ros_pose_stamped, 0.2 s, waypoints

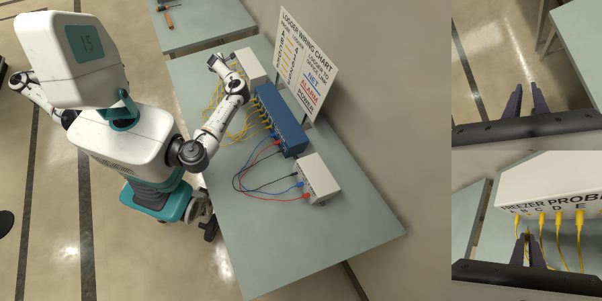R 741 -87 55, 65 3 -76, -63 -54 -56, 11. L 391 360 161, 28 13 -95, 42 -91 0, 24. Base. Camera -204 -493 973, 42 22 -88, 35 -93 -7
right_pose: {position: {x: 0.7415, y: -0.0874, z: 0.0546}, orientation: {x: -0.826, y: 0.445, z: -0.298, w: 0.177}}
right_gripper: {position: 0.0106}
left_pose: {position: {x: 0.3910, y: 0.3596, z: 0.1611}, orientation: {x: -0.965, y: -0.211, z: -0.152, w: 0.034}}
left_gripper: {position: 0.0238}
base: {forward: 0.0000, left: 0.0000, turn_left: 0.000}

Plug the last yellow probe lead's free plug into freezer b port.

right_pose: {position: {x: 0.7524, y: -0.0996, z: 0.0573}, orientation: {x: -0.829, y: 0.441, z: -0.295, w: 0.178}}
right_gripper: {position: 0.0009}
left_pose: {position: {x: 0.3909, y: 0.3597, z: 0.1611}, orientation: {x: -0.964, y: -0.215, z: -0.152, w: 0.035}}
base: {forward: 0.0000, left: 0.0000, turn_left: 0.001}
